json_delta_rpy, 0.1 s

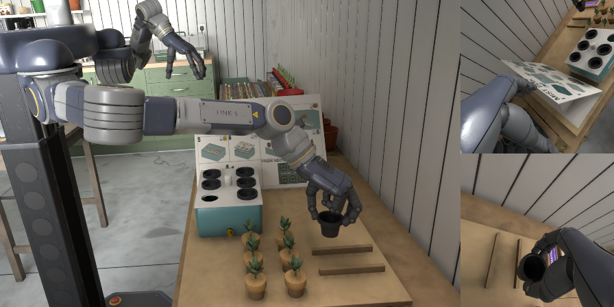R 655 -332 144, 0 0 -100, 94 -35 1, 46, tips 15 16 124, 24 77 126, 7 77 125, -10 42 56, -22 41 51. L 300 225 361, 0 0 -100, -92 40 0, 96, tips 15 12 123, 21 -106 124, 4 -106 125, -13 -107 122, -28 -104 102. Base. Camera 477 -1002 560, -3 93 -37, 100 1 -6

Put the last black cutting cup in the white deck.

{"right": {"position": {"x": -19.1, "y": 12.7, "z": 3.7}, "grip": 0.33}}
